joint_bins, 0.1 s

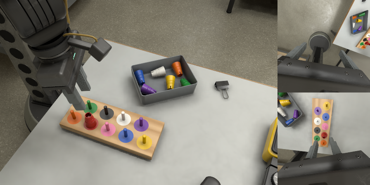R joints -30 118 14 130 -54 1 132, 389 -450 134, 15 3 -99, 20 -98 0, 38. L joints 150 -4 -120 110 -36 45 -150, 387 -14 324, 0 0 -100, 0 -100 0, 110. Torso joints 696. Camera 588 -717 536, -17 59 -79, 96 27 -1

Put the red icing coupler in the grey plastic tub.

124 125 127 129 131 122 122 89 128 128 128 128 128 128 128 255 128
